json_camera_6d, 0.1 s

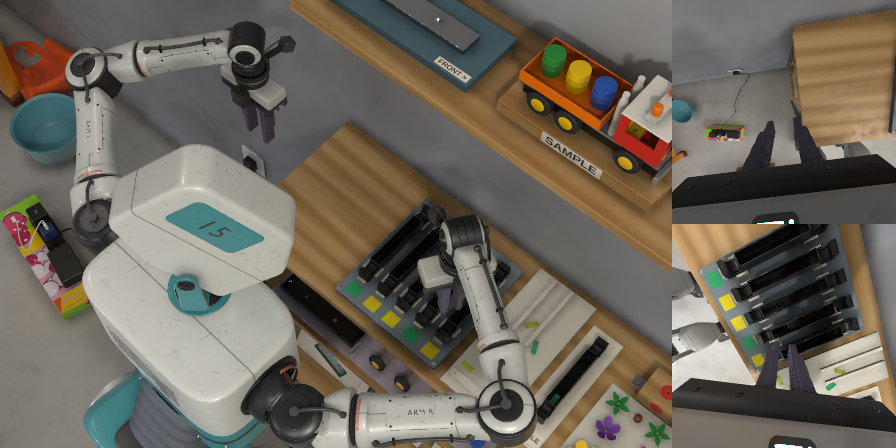R 211 146 1830, 2 50 87, 96 -24 11, 16. L -150 -187 1966, 3 51 86, 74 57 -36, 35. Base. Camera 1734, -2 -50 -86
{"right": {"position": [0.211, 0.146, 1.830], "rotation": [-0.264, -0.834, 0.484, 0.964, -0.239, 0.114], "gripper": 0.016}, "left": {"position": [-0.150, -0.187, 1.966], "rotation": [0.676, -0.644, 0.358, 0.736, 0.574, -0.359], "gripper": 0.035}, "base": [0.000, 0.000, 0.000]}

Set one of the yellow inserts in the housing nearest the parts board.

{"right": {"position": [0.222, 0.186, 1.807], "rotation": [-0.493, -0.745, 0.449, 0.870, -0.436, 0.232], "gripper": 0.016}, "left": {"position": [-0.150, -0.187, 1.966], "rotation": [0.676, -0.644, 0.357, 0.736, 0.575, -0.358], "gripper": 0.035}, "base": [0.000, 0.000, 0.000]}
